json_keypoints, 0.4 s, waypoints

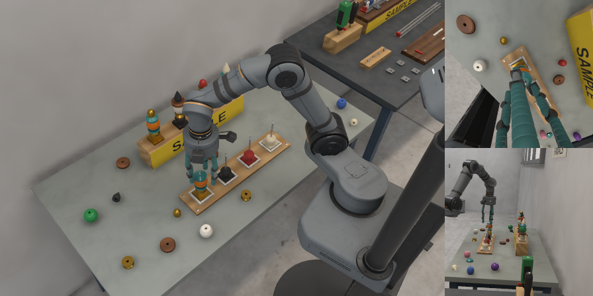R 483 161 981, -1 0 -100, 100 -2 -1, 61. Base. Camera -16 763 2027, 38 -53 -76, -82 -58 0
{"arm": {"points": [484.0, 160.8, 1101.4, 442.7, 162.0, 981.7, 523.4, 160.5, 981.1]}, "base": [0.0, 0.0, 0.000]}

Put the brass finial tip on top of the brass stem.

{"arm": {"points": [495.5, 207.0, 1149.8, 455.3, 203.0, 1029.8, 535.7, 211.3, 1029.8]}, "base": [0.0, -0.1, 0.000]}
